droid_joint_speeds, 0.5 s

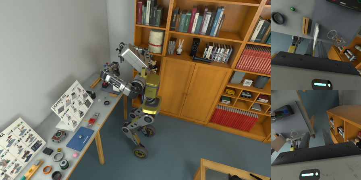R joints 113 69 -101 86 -82 101 23, 440 -430 242, 0 0 -100, -11 -99 0, 42. L joints 109 -3 -103 87 -71 77 -94, 373 -95 173, 1 0 -100, 1 -100 0, 17. Torso joints 323. Base. Camera -303 1242 1227, 25 -74 -62, -94 -34 3

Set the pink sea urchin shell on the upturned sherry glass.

[0.00, 0.00, 0.00, 0.00, 0.00, 0.00, 0.01, 0.62, 0.03, 0.10, 0.01, 0.08, 0.02, 0.03, 0.05, 0.48, 0.000, 0.000, 0.000, 0.000]
